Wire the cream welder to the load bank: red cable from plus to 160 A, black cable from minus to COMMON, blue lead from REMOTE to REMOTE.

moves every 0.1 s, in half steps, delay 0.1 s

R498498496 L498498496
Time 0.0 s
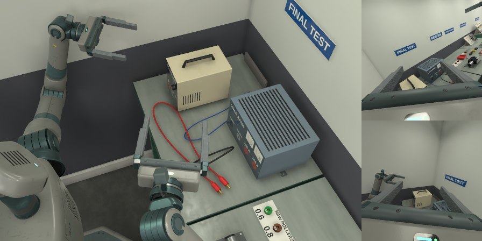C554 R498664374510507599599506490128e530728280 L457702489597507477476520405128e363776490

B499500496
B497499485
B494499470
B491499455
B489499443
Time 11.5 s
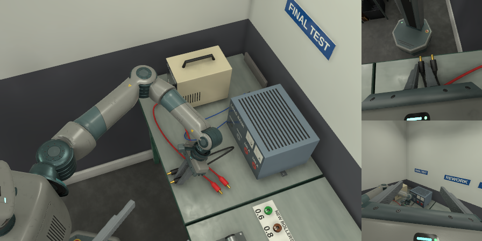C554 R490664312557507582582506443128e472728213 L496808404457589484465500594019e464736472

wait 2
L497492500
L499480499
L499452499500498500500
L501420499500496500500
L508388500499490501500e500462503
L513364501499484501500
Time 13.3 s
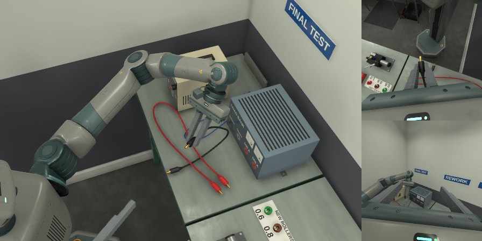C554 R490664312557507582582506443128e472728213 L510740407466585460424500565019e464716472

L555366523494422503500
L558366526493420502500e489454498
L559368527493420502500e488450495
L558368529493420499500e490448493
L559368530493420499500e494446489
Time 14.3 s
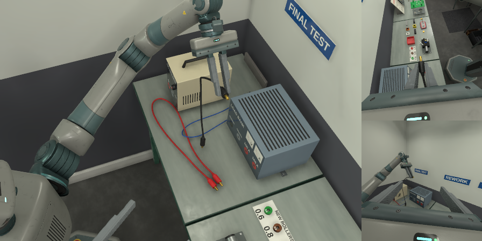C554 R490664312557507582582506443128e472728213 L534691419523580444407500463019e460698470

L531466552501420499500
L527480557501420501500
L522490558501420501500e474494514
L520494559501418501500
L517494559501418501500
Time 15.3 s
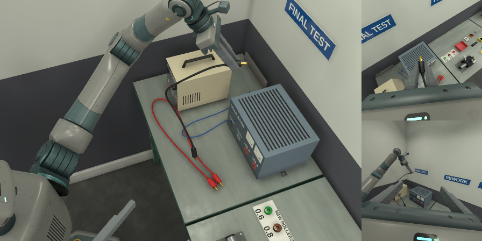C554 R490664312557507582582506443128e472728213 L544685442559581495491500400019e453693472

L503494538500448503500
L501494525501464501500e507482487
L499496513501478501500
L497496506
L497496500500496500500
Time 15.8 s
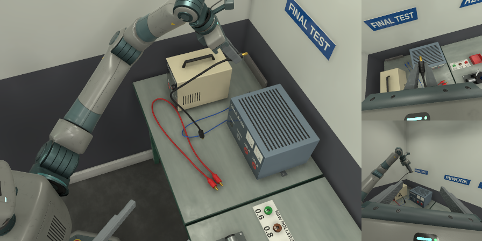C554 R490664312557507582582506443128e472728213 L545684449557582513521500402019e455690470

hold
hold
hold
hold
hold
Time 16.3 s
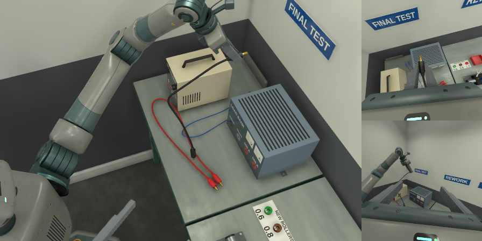C554 R490664312557507582582506443128e472728213 L545684449557581513522500402019e455689470

hold
hold
hold
hold
hold
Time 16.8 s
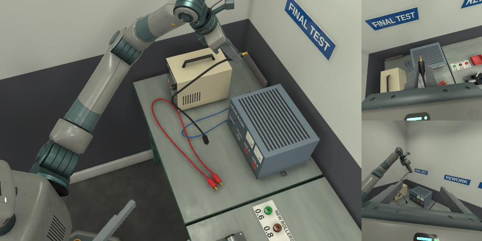C554 R490664312557507582582506443128e472728213 L545684449557581513522500402019e455689470

hold
hold
hold
hold
hold
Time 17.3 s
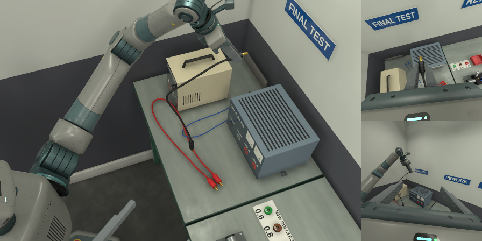C554 R490664312557507582582506443128e472728213 L545684449557581513522500402019e455689470

hold
hold
hold
hold
hold
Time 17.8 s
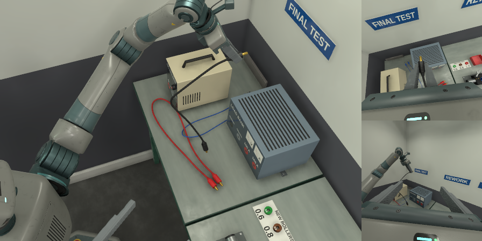C554 R490664312557507582582506443128e472728213 L545684449557581513522500402019e455689470

hold
hold
hold
hold
hold
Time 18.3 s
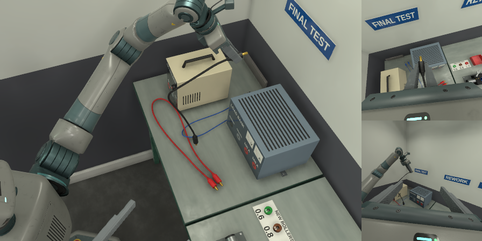C554 R490664312557507582582506443128e472728213 L545684449557581513522500402019e455689470

hold
hold
hold
hold
hold
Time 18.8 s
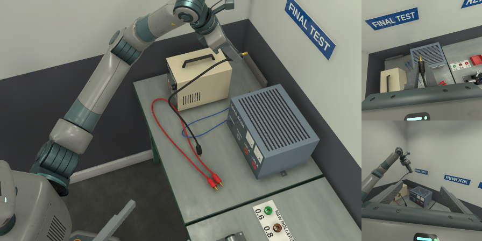C554 R490664312557507582582506443128e472728213 L545684449557581513522500402019e455689470

hold
hold
hold
hold
hold
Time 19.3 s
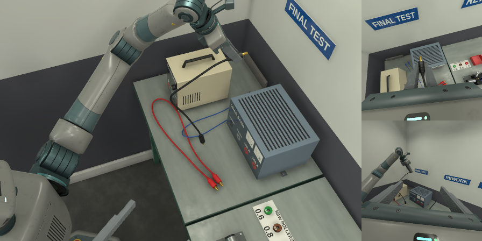C554 R490664312557507582582506443128e472728213 L545684449557581513522500402019e455689470

hold
hold
hold
hold
hold
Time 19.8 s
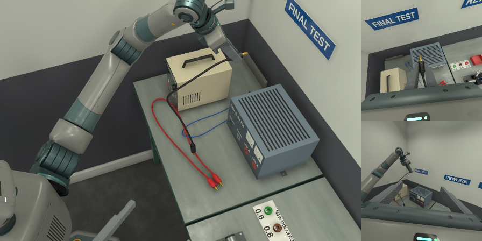C554 R490664312557507582582506443128e472728213 L545684449557581513522500402019e455689470

hold
hold
hold
hold
hold
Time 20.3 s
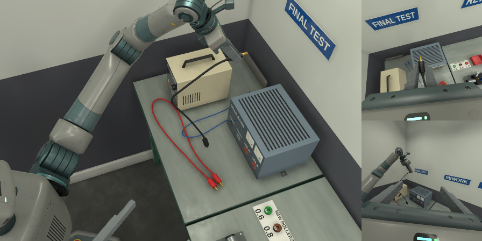C554 R490664312557507582582506443128e472728213 L545684449557581513522500402019e455689470

hold
hold
hold
hold
hold
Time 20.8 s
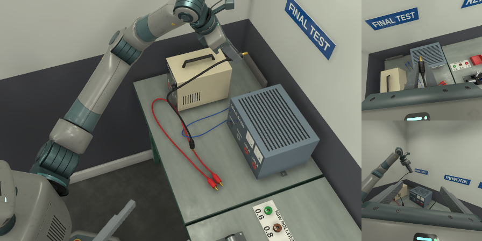C554 R490664312557507582582506443128e472728213 L545684449557581513522500402019e455689470

hold
hold
hold
hold
hold
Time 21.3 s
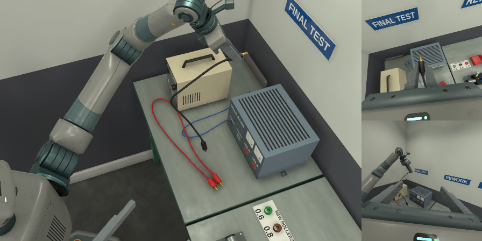C554 R490664312557507582582506443128e472728213 L545684449557581513522500402019e455689470

hold
hold
hold
hold
hold
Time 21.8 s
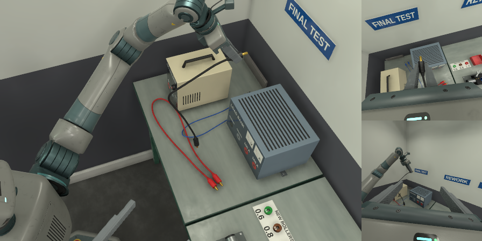C554 R490664312557507582582506443128e472728213 L545684449557581513522500402019e455689470

hold
hold
hold
hold
hold
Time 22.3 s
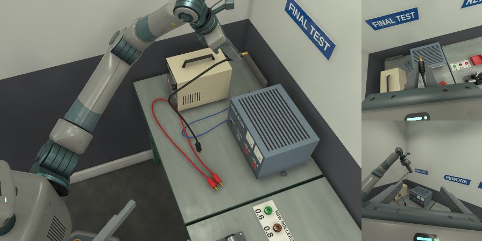C554 R490664312557507582582506443128e472728213 L545684449557581513522500402019e455689470

hold
hold
hold
hold
hold
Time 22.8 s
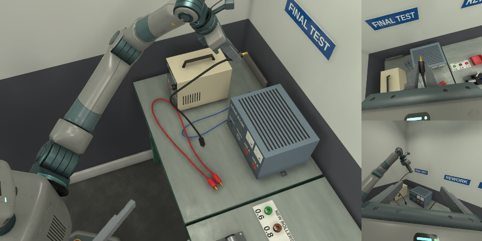C554 R490664312557507582582506443128e472728213 L545684449557581513522500402019e455689470

hold
hold
hold
hold
hold
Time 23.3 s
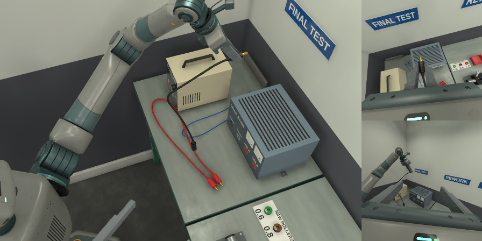C554 R490664312557507582582506443128e472728213 L545684449557581513522500402019e455689470

hold
hold
hold
hold
hold
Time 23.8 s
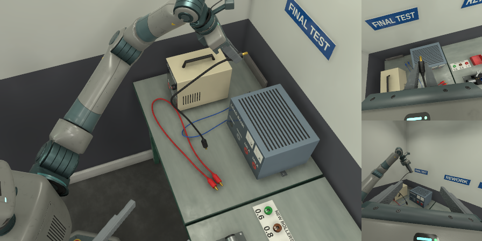C554 R490664312557507582582506443128e472728213 L545684449557581513522500402019e455689470

hold
hold
hold
hold
hold
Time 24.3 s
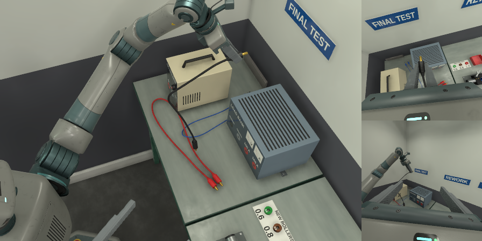C554 R490664312557507582582506443128e472728213 L545684449557581513522500402019e455689470

hold
hold
hold
hold
hold
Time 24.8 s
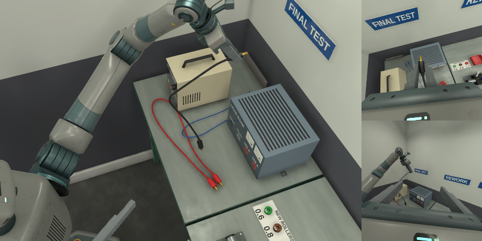C554 R490664312557507582582506443128e472728213 L545684449557581513522500402019e455689470

hold
hold
hold
hold
hold
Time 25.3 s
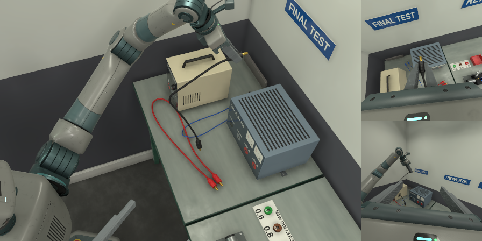C554 R490664312557507582582506443128e472728213 L545684449557581513522500402019e455689470

hold
hold
hold
hold
hold
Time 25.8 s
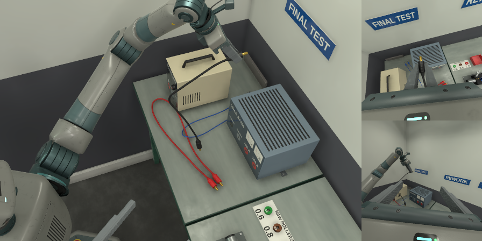C554 R490664312557507582582506443128e472728213 L545684449557581513522500402019e455689470

hold
hold
L497498500
L506502503
L517508508499500501500
L539518517499498504500
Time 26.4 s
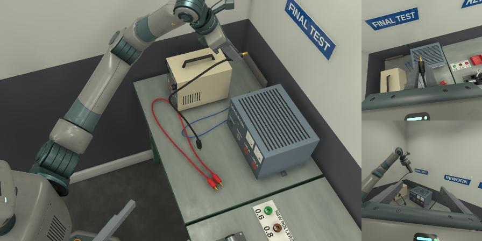C554 R490664312557507582582506443128e472728213 L546685450557581513522500402019e455690470

L559530527
L578544536500496506500
L587558539499496507500
L577576538498494509500
L558596529498494511500
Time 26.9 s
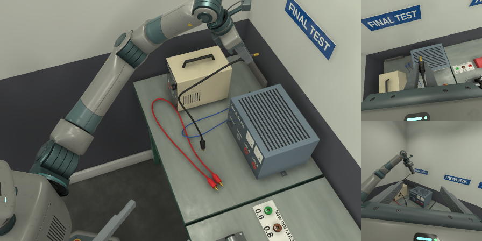C554 R490664312557507582582506443128e472728213 L557691455553584513523500403019e460690466

L526616519498492511500
L496630507496492513500e495552526
L466636496496492513500
L443636488495494514500
L423634481495494514500
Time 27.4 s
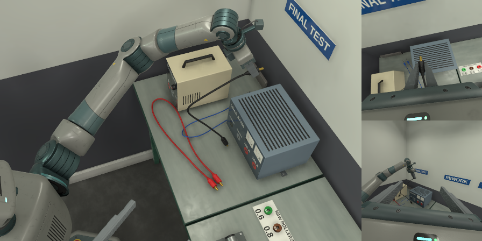C554 R490664312557507582582506443128e472728213 L563714459546588514528501404019e462698469

L410632477495494514500
L404632474495494514500
L406632476493494513500
L417632481495496512500
L434634489495496509500
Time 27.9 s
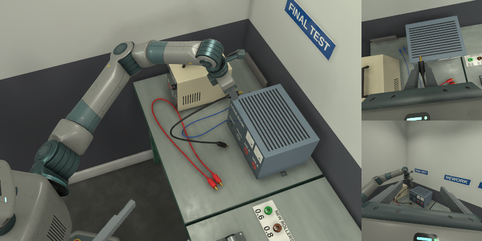C554 R490664312557507582582506443128e472728213 L546744455537592514533501406019e449715481

L456634498497498506500
L471634506
L482632511
L488630513
L495620514
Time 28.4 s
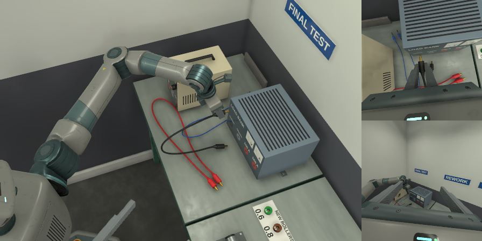C554 R490664312557507582582506443128e472728213 L539768455534593513534501406019e442722484

L499606516
L505588515
Re503504500 L508574512e504504498
L509560511
L509550508
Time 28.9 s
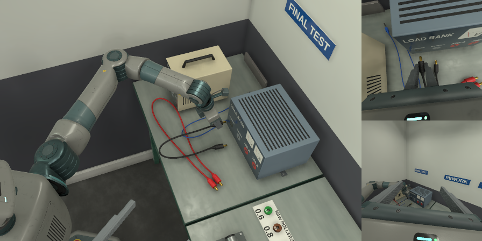C554 R490664312557507582582506443128e472728213 L539789458534593513534500406019e439727486

L507536507
L506524505
hold
hold
hold
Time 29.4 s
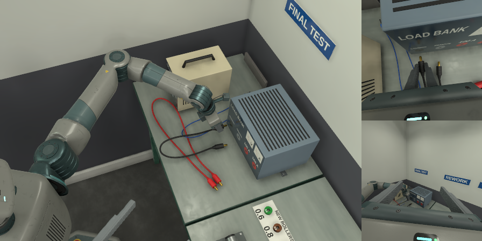C554 R490664312557507582582506443128e472728213 L541797460534593513534500406019e440727485

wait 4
L500496500501500499500
L506496503503500494500
L511496502504502490500
L514496505504502487500
L516496504504502484500
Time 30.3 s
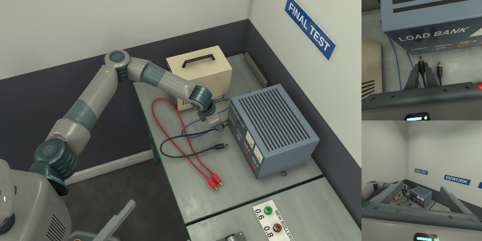C554 R490664312557507582582506443128e472728213 L542797460536592513534501406019e440727485

L514496505504502487500
L514496505502502489500
L514496505
L513496504
L513496504501500499500
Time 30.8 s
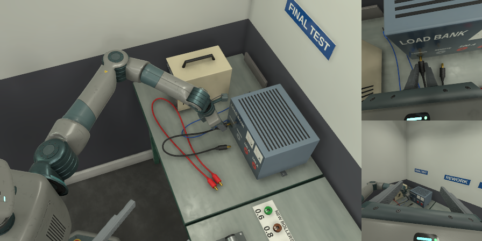C554 R490664312557507582582506443128e472728213 L546797461543589515532500405019e439728486

L513496504
L513496504
L516494504
L516492504
L516492504
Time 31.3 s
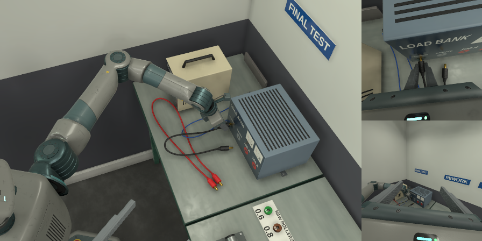C554 R490664312557507582582506443128e472728213 L548798462543589515532500405019e441728485

L516492504
L517492505
L522492506
L524492506
L526492507
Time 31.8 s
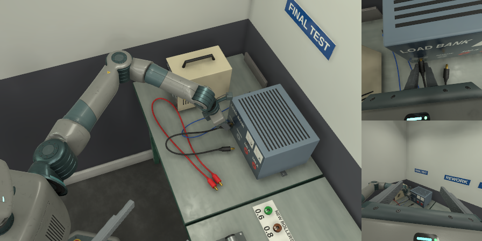C554 R489664312557507582582506443128e472728213 L549798463542590514532500405019e443727484

L524494506
hold
L517494505
L513494504
L509494502
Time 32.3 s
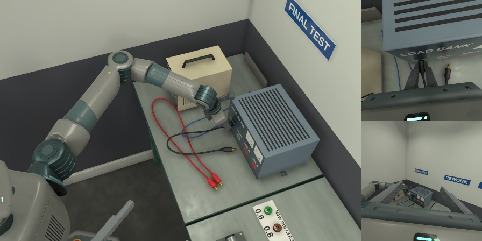C554 R489664312557507582582506443128e472728213 L550798463541590514532500405019e444727484

L504494501
L500494500
L496494496
L494492495
hold
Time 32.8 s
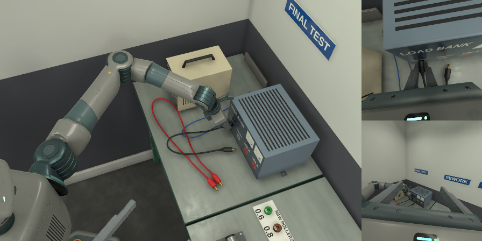C554 R490664312557507582582506443128e472728213 L550798463542589515532500405019e443727484

hold
L496492496
hold
hold
hold
L493488496500500497510
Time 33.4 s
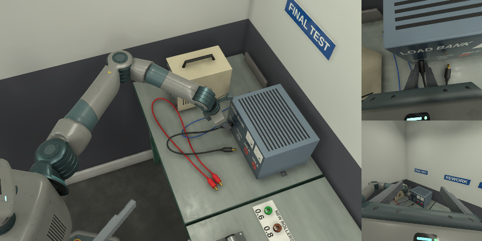C554 R490664312557507582582506443128e472728213 L550798463543589515533500405019e442728485

L491482495500500497511
L488466495501502499500
L487454491501504499500
L482442478500512500500
L476436461500524500505
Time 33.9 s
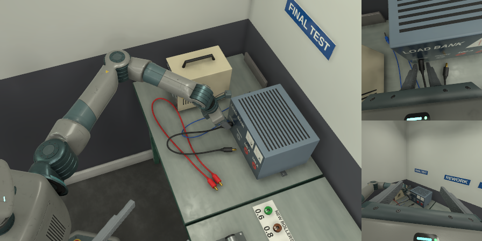C554 R490664312557507582582506443128e472728213 L549793462544589515531500405030e441727485

L471442440500540500500
L470452421500556500500
L466468407500566500500
L466478398500572500505
L464486394500576500500
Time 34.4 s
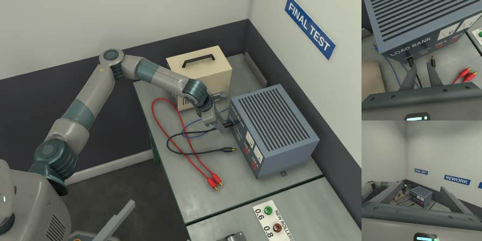C554 R490664312557507582582506443128e472728213 L543784449546589500500500400040e436727487

L463494393500578500503
L461500394499578499500
L461506394499578499500
L460514396499578499500
L462522400499576499504
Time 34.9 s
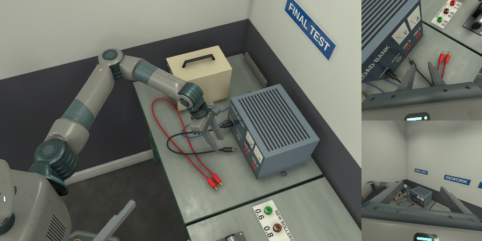C554 R490664312557507582582506443128e472728213 L536784426540588475446501416043e436727487

L465532408500570500500
L471540419500560500500
Re501504499 L480546439499544501500e536498487
L490548455497528500500
L496540472
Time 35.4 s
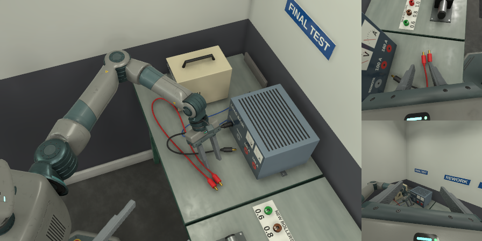C554 R490664312557507582582506443128e472728213 L531791412528588462419500441047e441727485

L498530485
L500516492500502500500
L498506496
hold
hold
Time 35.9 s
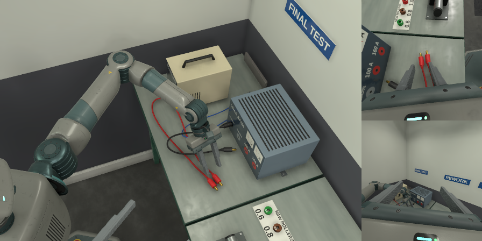C554 R490664312557507582582506443128e472728213 L531796410526588461417500445047e443728484

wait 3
L493502507499502499468e490514505
L488510516496502496500
L484524521
L485536519496502496500
L489546512
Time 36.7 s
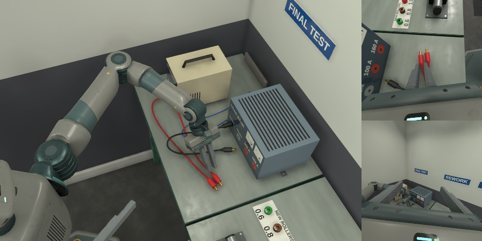C554 R490664312557507582582507443128e472728213 L530798412527587459416500445015e440730485

L495550506
L497540500
L499528499500500500535
hold
hold
